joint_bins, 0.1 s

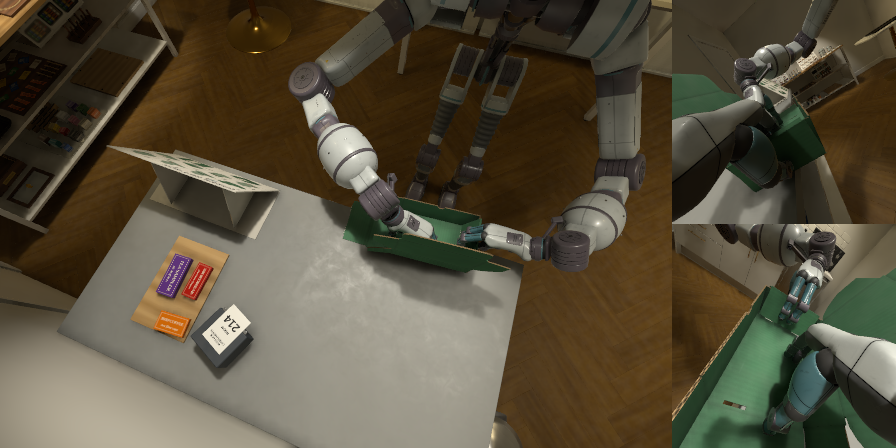R joints 81 43 -66 100 90 -63 -40, 674 -71 871, 1 2 -100, 7 100 2, 110, tips 22 -7 153, 29 124 155, 6 123 154. L joints 46 35 -21 105 93 -73 -56, 625 104 886, 4 -42 -90, -8 90 -43, 26, tips 21 -41 151, 30 -87 155, 5 -88 155. Torso joints 466. Base. Camera 1076 -120 1893, -34 -18 -93, -36 93 -5

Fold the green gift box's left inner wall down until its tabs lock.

128 128 128 128 128 128 128 203 128 128 128 128 128 128 128 128 128 132 129 124 129 122 126 134 25 127 134 130 128 121 130 128 125 129 128 128 128 128
